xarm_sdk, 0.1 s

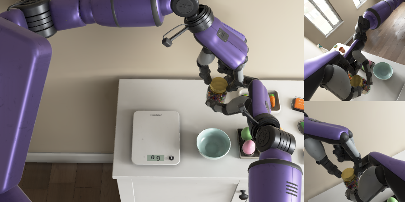R 866 -8 140, -14 80 -58, 98 18 0, 59, tips 27 39 218, 42 124 220, 10 125 220, -18 75 98, -39 73 89. L 864 1 204, -1 0 -100, -38 93 1, 27, tips 26 -46 218, 27 -122 219, 11 -76 118, -17 -71 106, -37 -70 95. Camera 105 -477 1405, 38 40 -83, 72 -70 -1
right.set_servo_cartesian([865.8, -7.6, 140.2, -179.7, -54.3, 99.9])
right.set_gripper_position(300)
right.move_thumb(26.6, 38.6, 217.5)
right.move_index(41.5, 123.7, 219.8)
right.move_middle(10.3, 124.6, 219.5)
right.move_ring(-17.9, 75.0, 98.0)
right.move_little(-38.8, 73.2, 89.0)
left.set_servo_cartesian([863.7, 0.7, 203.9, 179.6, -0.7, -157.7])
left.set_gripper_position(136)
left.move_thumb(25.9, -46.2, 217.6)
left.move_index(27.0, -122.4, 219.1)
left.move_middle(11.1, -76.1, 118.5)
left.move_ring(-17.2, -70.6, 105.7)
left.move_little(-37.0, -70.3, 95.5)

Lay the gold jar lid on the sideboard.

right.set_servo_cartesian([866.0, -8.2, 140.8, -179.8, -54.3, 99.8])
right.set_gripper_position(225)
right.move_thumb(28.8, 63.6, 212.5)
right.move_index(39.9, 109.6, 216.8)
right.move_middle(10.0, 112.4, 216.1)
right.move_ring(-17.6, 74.9, 97.7)
right.move_little(-37.5, 72.4, 89.2)
left.set_servo_cartesian([864.1, 0.8, 204.7, 180.1, -0.7, -143.2])
left.set_gripper_position(61)
left.move_thumb(28.3, -72.1, 211.4)
left.move_index(29.7, -97.8, 213.3)
left.move_middle(11.1, -76.1, 114.4)
left.move_ring(-17.3, -71.3, 102.1)
left.move_little(-36.9, -71.0, 92.7)
